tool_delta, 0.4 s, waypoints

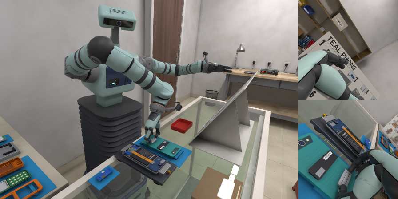R 23 375 551, 5 100 -4, -60 0 -80, 18, tips 13 18 91, 14 60 91, 5 38 54. L 363 116 826, -35 -17 -92, -91 -16 38, 81, tips 13 10 103, 18 -89 104, 3 -89 105. Base. Camera 393, 1 34 94, 100 -2 0

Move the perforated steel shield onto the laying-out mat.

R499500504500500500485t500502499i500498499m500500500 L500500500500500499500 B500500500
